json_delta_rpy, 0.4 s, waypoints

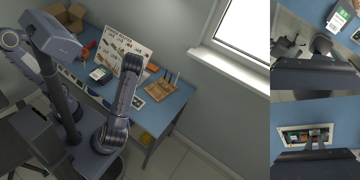R 435 -11 26, 0 0 -100, 3 100 0, 17. L 279 300 213, 0 0 -100, 41 -91 0, 110. Base. Camera -245 -464 1119, 53 31 -79, 59 -80 8

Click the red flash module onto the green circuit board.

{"right": {"position": {"x": 0.5, "y": 0.3, "z": -2.9}, "grip": 0.29}, "left": {"position": {"x": 0.1, "y": 0.0, "z": -0.3}}}
